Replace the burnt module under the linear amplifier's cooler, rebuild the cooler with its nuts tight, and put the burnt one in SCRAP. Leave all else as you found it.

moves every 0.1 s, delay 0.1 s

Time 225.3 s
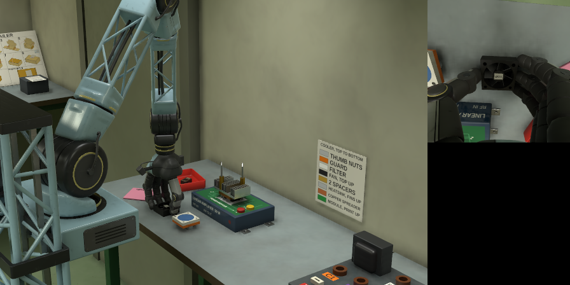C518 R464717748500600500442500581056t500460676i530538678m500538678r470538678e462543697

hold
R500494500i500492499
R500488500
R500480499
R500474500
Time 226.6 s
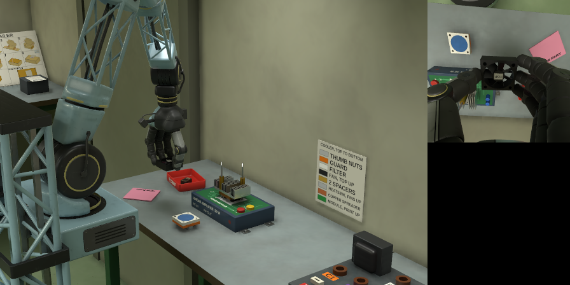C518 R468676748500600500442500581055t500460676i530538678m500538678r470538678e450525667

R554485497500501500500e519504492
R558492497
R559496496500501500500
R555497496
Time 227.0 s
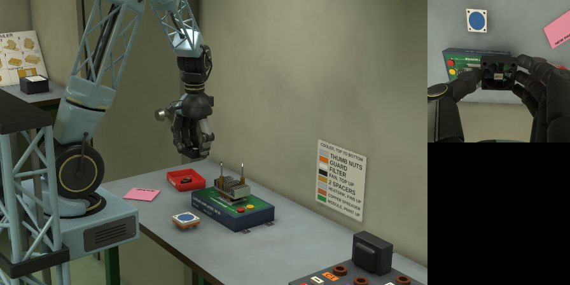C518 R490668747500600501442499582055t500460676i530538678m500538678r470538678e456526663

R548497497
R539497498500501499500
R527498498
R517499499
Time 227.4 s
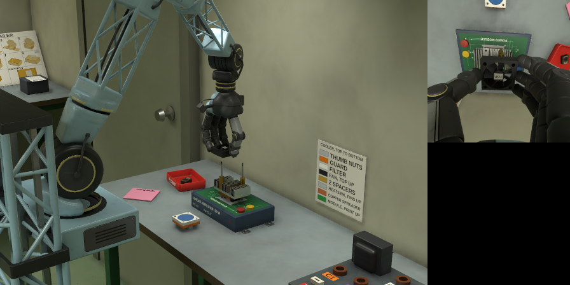C518 R511667745499600500443499582055t500460676i530538678m500538678r470538678e466530662

R509499500
hold
hold
hold
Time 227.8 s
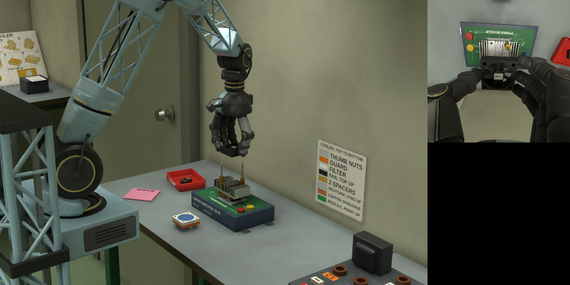C518 R516667745500600500443500583055t500460676i530538678m500538678r470538678e468531663

hold
R498506498
R496513497
R497516498
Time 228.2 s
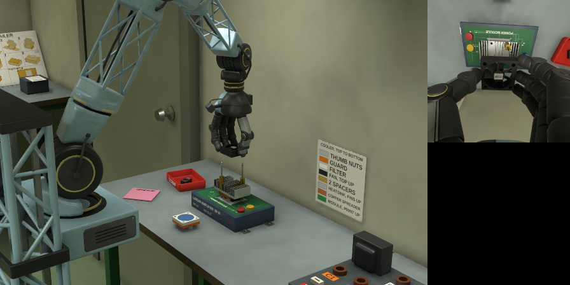C518 R516668744500600500443500582055t500460676i530538678m500538678r470538678e469531663

R499514500
R499512500
R499510499
R500509500
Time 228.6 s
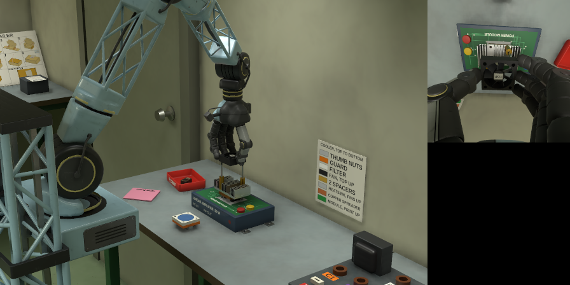C518 R515675744500600500443500583055t500460676i530538678m500538678r470538678e471533665

R500508500
R500505500
hold
hold
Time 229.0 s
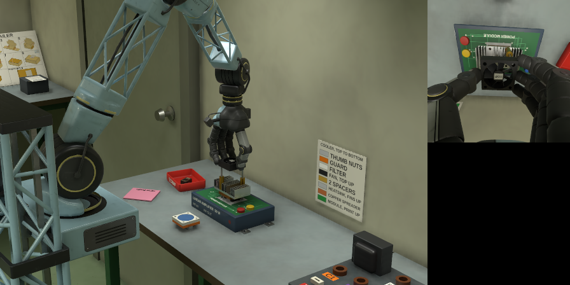C518 R515677744500600500443500582055t500460676i530538678m500538678r470538678e472533666

R500507500
R500514500
R501517500
R500515500
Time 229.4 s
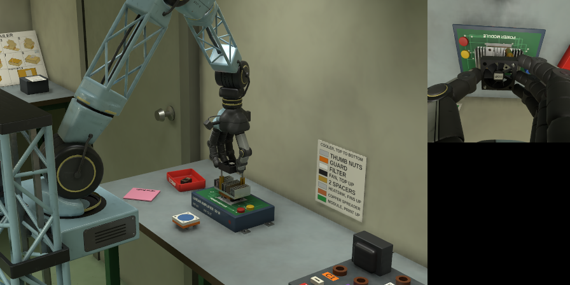C518 R515681744500600500443500582055t500460676i530538678m500538678r470538678e475535668

R500511500
R500508500
hold
R500501500
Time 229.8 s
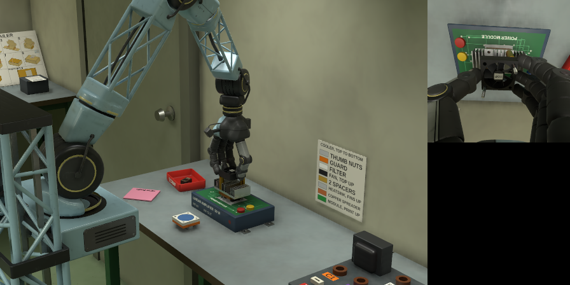C518 R515686744500600500444500583055t500460676i530538678m500538678r470538678e476537669

hold
hold
Rt500507499i500496499m500496499r500496499
Rt500501500i500499500m500499500r500499500
Rt500499500i500501500m500501500r500501500
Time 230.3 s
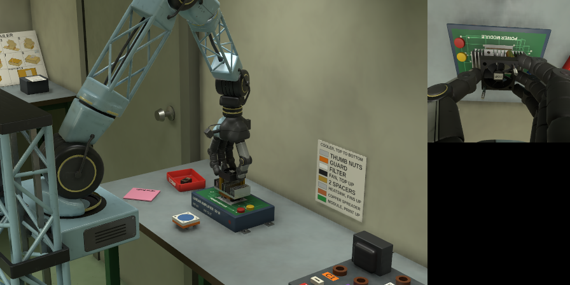C518 R515686744500600500444500583056t500459676i530538678m500538678r470538678e476537669

hold
Rt500499500i500501500m500501500r500501500
Ri500502500m500502500r500502500
Rt500495500i500506500m500505500r500505500
Rt500491500i500509500m500508500r500509500
Rt500492500m500508500
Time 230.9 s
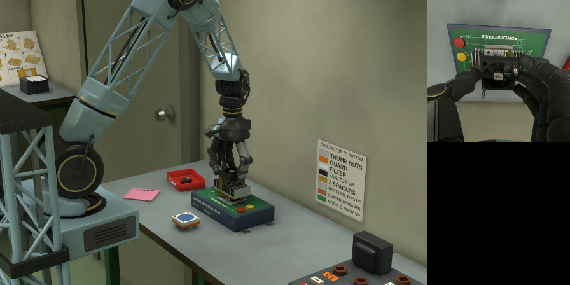C518 R515686744500600500443500582064t500455676i530543678m500542678r470542678e476537669

Rt500496500m500505500
hold
hold
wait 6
R500494500
